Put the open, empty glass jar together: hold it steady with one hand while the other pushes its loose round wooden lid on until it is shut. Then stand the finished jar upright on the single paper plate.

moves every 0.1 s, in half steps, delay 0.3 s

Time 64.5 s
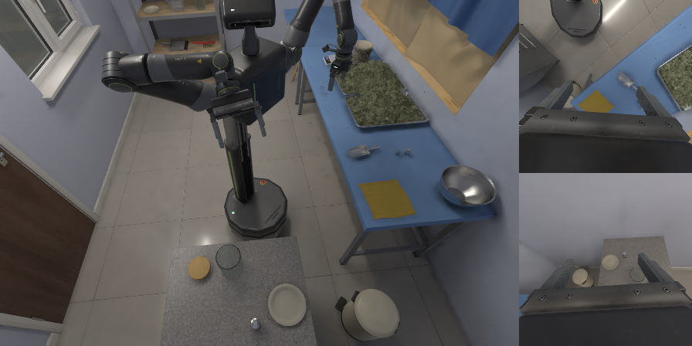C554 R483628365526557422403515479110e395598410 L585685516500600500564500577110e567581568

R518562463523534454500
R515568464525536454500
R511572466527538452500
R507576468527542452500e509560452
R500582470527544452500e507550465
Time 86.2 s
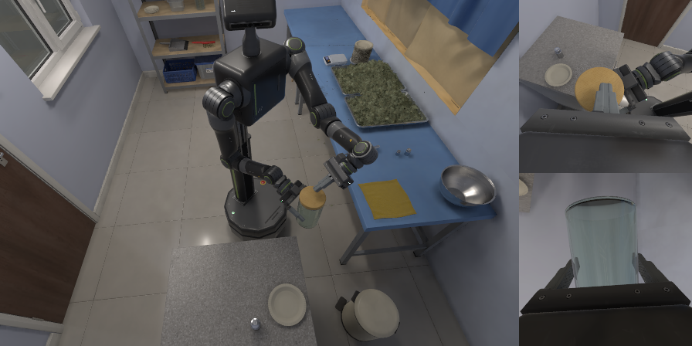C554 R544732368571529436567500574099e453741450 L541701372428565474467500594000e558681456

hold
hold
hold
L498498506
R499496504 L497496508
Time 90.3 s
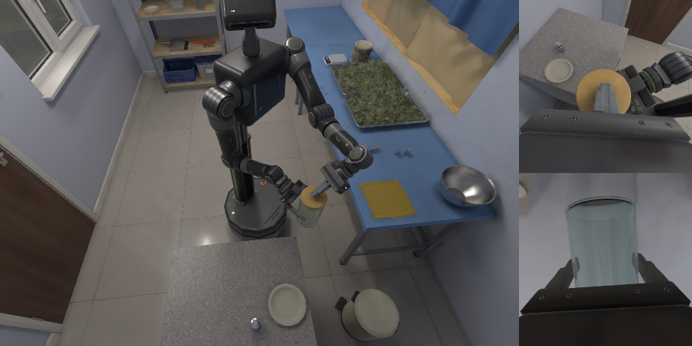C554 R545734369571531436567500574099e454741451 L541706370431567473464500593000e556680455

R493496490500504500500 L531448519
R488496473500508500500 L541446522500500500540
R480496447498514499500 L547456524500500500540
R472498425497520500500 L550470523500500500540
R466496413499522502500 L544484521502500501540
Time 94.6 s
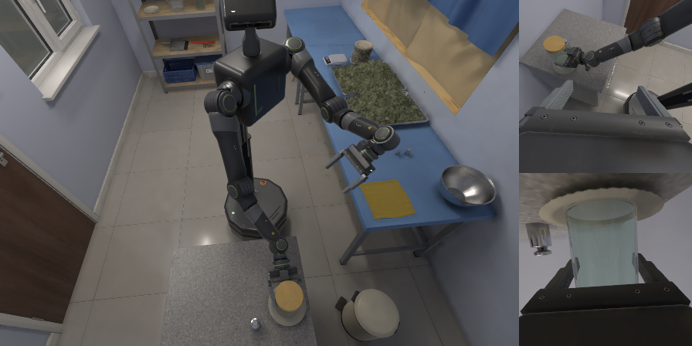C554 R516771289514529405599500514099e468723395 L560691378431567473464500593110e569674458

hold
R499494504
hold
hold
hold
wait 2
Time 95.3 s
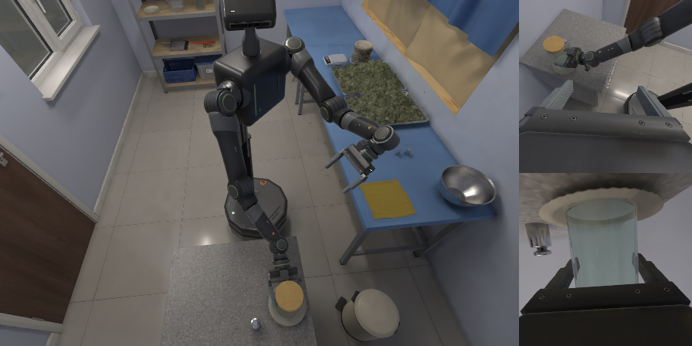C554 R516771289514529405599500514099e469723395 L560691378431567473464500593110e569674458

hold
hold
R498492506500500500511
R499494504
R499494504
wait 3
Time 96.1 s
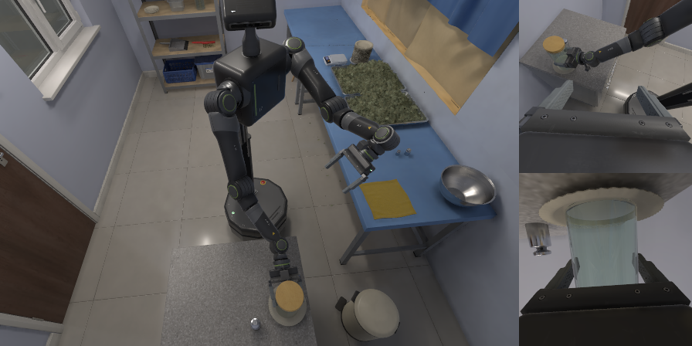C554 R516771289514529405599500514099e469723395 L560691378431567473464500593110e569674458

hold
R497496510
R495498519
R494498538
R491492561
R488482579
R487468586
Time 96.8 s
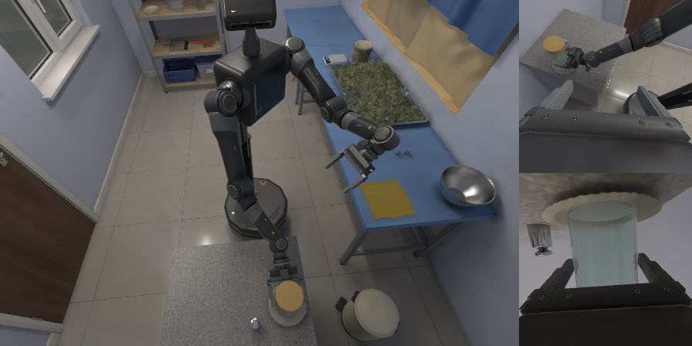C554 R516772290514530405599500514110e468724396 L560691378431567473464500593110e569674458

R488460581
R491458571
R495464549
R498478526
R500490510
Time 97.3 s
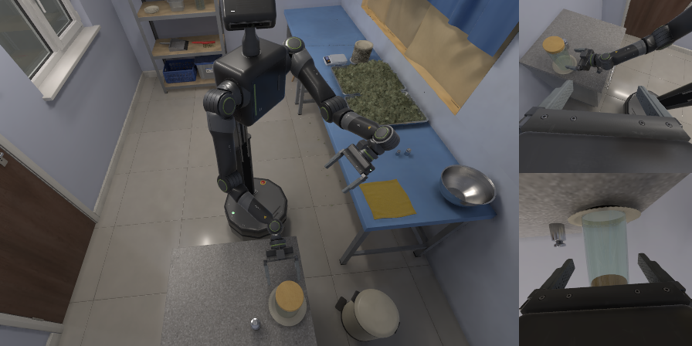C554 R513766310514530406599500514110e454734412 L559691378431567473464500593110e569674458

hold
hold
hold
hold
R500496503
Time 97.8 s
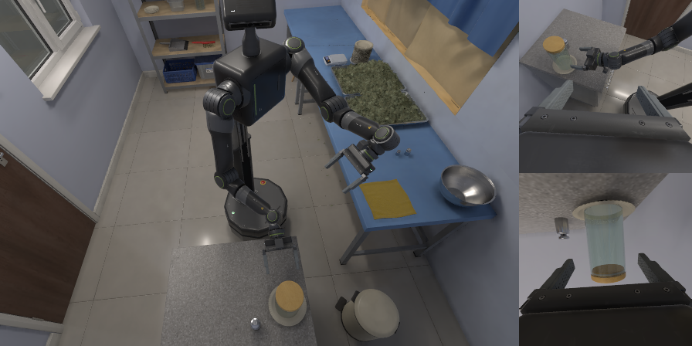C554 R512762316514530405599500514110e450736418 L560691378431567473464500593110e569674458

hold
R502498501
hold
hold
R500498503
hold
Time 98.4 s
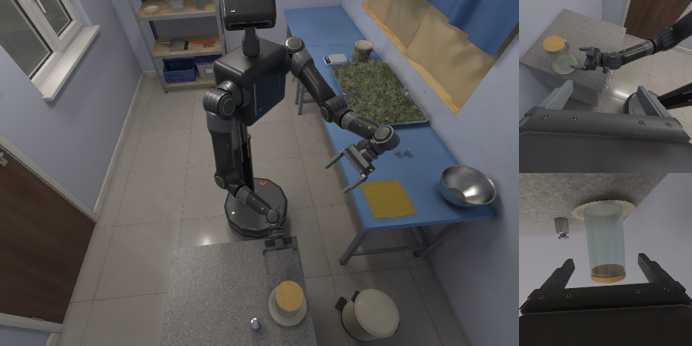C554 R512762316514529405599500514110e450736418 L559691378431567473464500593110e569674458

hold
hold
hold
hold
hold
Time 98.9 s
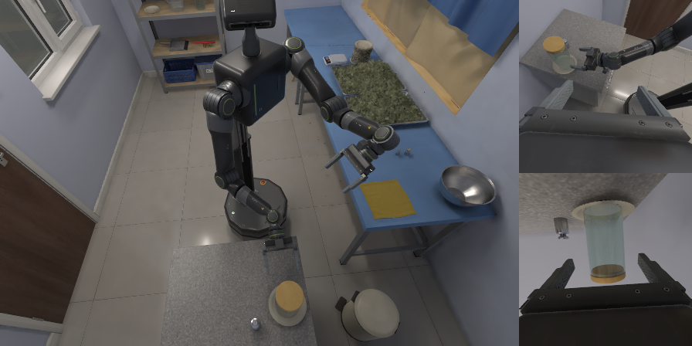C554 R512762316514529405599500514110e451736417 L559691378431567473464500593110e569674458

hold
hold
hold
hold
hold
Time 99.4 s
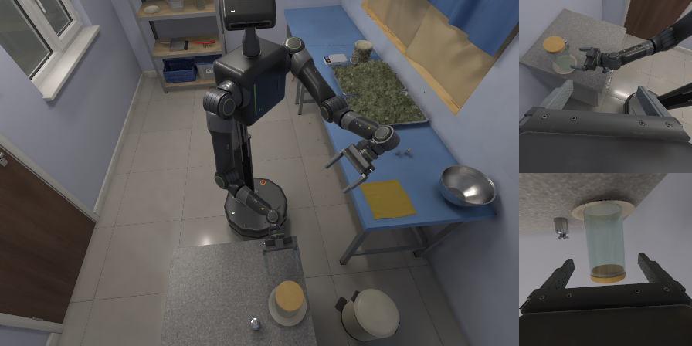C554 R512762316514529405599500514110e451736417 L559691378431567473464500593110e569674458

done
